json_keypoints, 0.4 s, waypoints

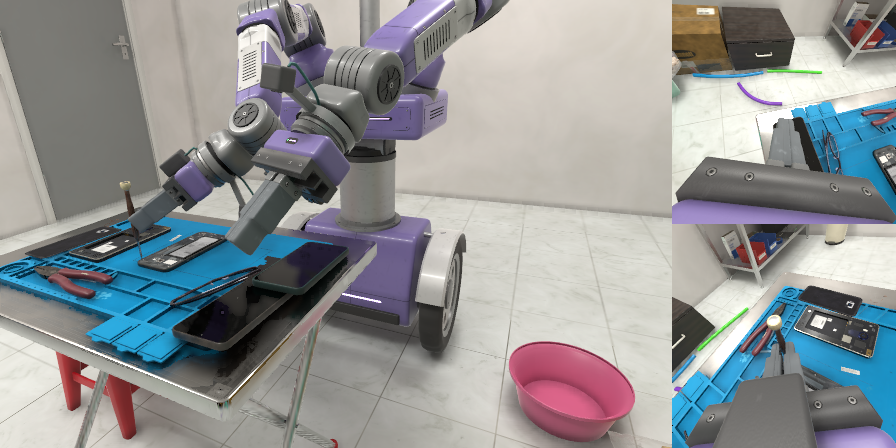R 664 -100 77, 49 -68 -54, -81 -59 0, 7. L 753 169 121, 70 -31 -64, -40 -92 0, 0. Camera 1045 421 272, -84 -42 -35, -44 90 -4
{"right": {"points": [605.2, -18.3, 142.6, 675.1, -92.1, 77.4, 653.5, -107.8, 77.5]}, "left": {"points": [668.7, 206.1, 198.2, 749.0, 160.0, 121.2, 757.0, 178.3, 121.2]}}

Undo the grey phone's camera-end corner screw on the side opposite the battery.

{"right": {"points": [604.3, -18.6, 142.8, 671.3, -94.4, 77.5, 655.1, -106.2, 77.5]}, "left": {"points": [668.9, 206.0, 198.2, 749.1, 159.9, 121.1, 757.2, 178.4, 121.1]}}
